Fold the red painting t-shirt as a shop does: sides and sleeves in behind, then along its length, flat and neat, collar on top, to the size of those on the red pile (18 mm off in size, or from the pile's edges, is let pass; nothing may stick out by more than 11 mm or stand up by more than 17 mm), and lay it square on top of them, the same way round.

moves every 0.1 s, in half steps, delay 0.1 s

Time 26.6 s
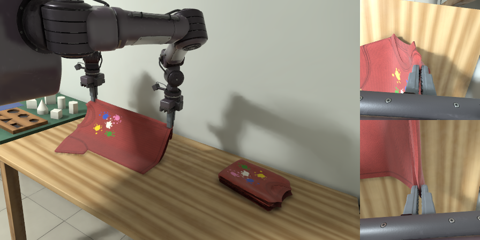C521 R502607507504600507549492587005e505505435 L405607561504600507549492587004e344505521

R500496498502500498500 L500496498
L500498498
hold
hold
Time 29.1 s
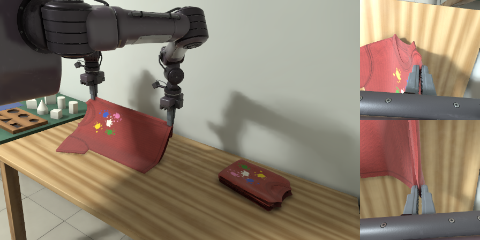C521 R502605507504600507548491587005e505504434 L405604561504600508549491587004e343504521

R502470502502500500500 L500470500502500500500
R504466501 L500464502
R502458502502502498500 L501458504502500500500
R502454502 L502456502502500500500
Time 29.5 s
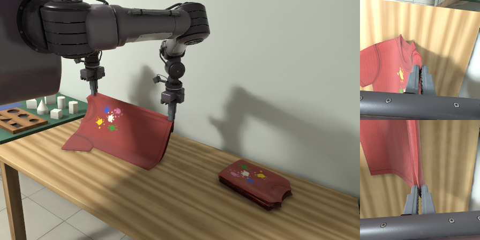C521 R502599508505600508548491587005e506501433 L405598562505600509549490587004e341501521

R504452501502500500500 L502454502502500500500
R502454502504498499500 L503452504502500498500
R503454504e494476501 L503452504504500497500e503476495
R503454504502500498500 L501454504
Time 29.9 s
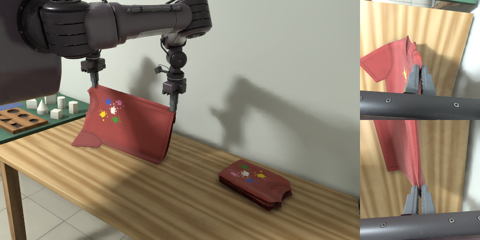C521 R503587509505599511548488587005e506495431 L406587564506599510549488587004e340495520

R503452504 L501454504502500500500
R502452502502500498500 L503452504
R503454504 L503452504502500500500
R502454502502500500500 L502454502504500497500
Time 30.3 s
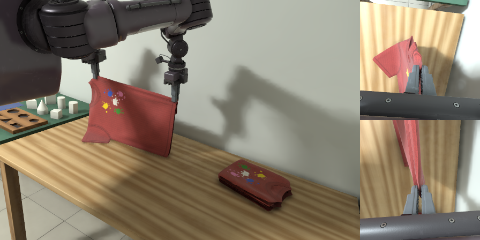C521 R504578511507599512548487587005e506491430 L406578565507599512549487586004e340492519

R502452502 L502452502
R504452501502502498500 L500452502502500500500
R503454504504500497500e486470504 L501454504502500500500e513472492
R503454504e482464503 L501454504504500499500e515464490
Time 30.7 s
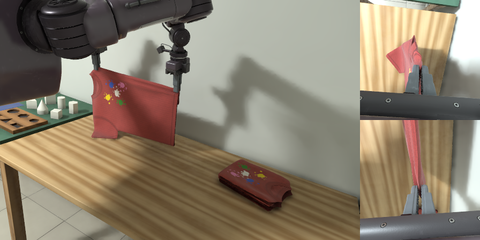C521 R504568512507599513549485586005e505487429 L407568566508599513548485586004e339488518

R502454502502500500500e482472504 L503452504e513470490
R504454501502502498500e486478504 L503452504502500498500e513478492
R504454501502500498500e483474506 L501454504502500498500e513476492
R503452504502500500500e478470505 L503454504e516472488
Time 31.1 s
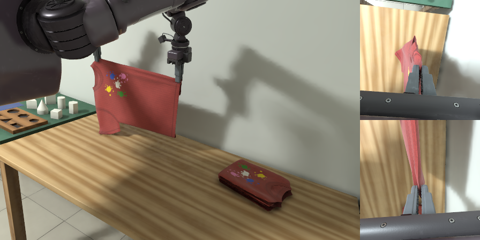C521 R505558513508599515549483586005e502480428 L408558567509598515548483586004e340481515

R503452504502500500500e480476505 L503454504504500499500e517474490
R502454502502500498500e483482506 L501452504
R502458502502500498500 L500456502502500500500
R502462502 L502464500502500498500e515482492
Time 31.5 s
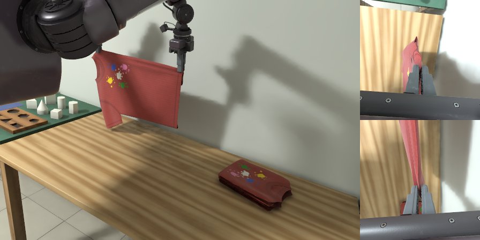C521 R506548514509598517548481586005e499473428 L408547569510598517548481585004e341475512

R502468502502500500500 L502470502e515480490
R500474500e486486504 L500474500502500500500e517484492
R500480498502500498500e485486506 L500478500e515490494
R500486498e487490508 L500484498
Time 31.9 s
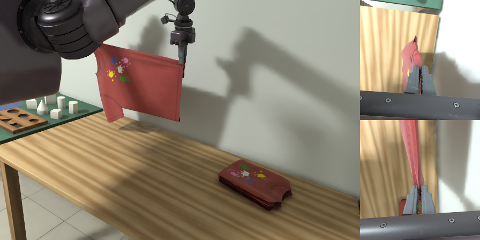C521 R506541515509598518548480585005e497470428 L409541570510598518548479585004e343471510

R500492498e491496507 L498492498
Re493500509
hold
hold
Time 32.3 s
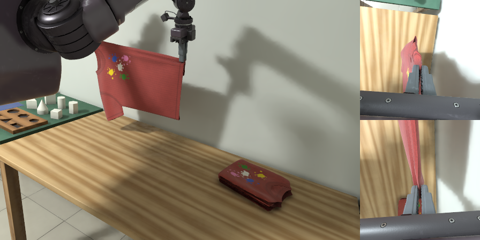C521 R507539516510598518548479585005e495468427 L409539570510598518548479585004e343470510

hold
hold
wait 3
R502500500502500500500 L502500502504500499500
R505502505504500497500 L507502507
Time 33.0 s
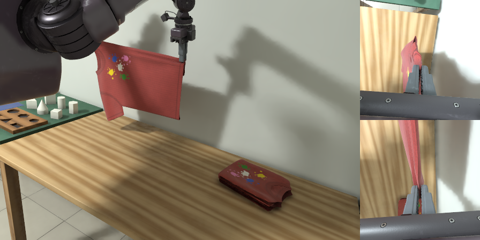C521 R507539516510598518548479585005e495468427 L409539570510598518548479585004e343470510

R508504511504500497500 L510504513504500497500
R508508515504500497500 L510506517506500497500
R508512515504500497500 L508512515506500497500
R508514513506500497500 L506514513504500497500
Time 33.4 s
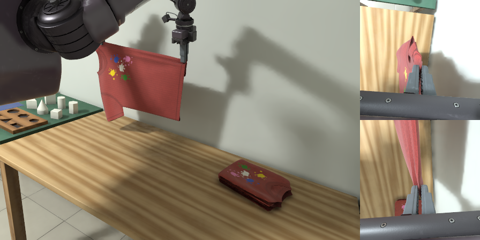C521 R508540519512597521548476585005e495469429 L411540573512597521548476585004e345471510

R505514507506500497500 L503514508504500497500
R502516500504502497500 L502516500506500497500
R497514492 L499512492
R494510487502500500500 L492508489
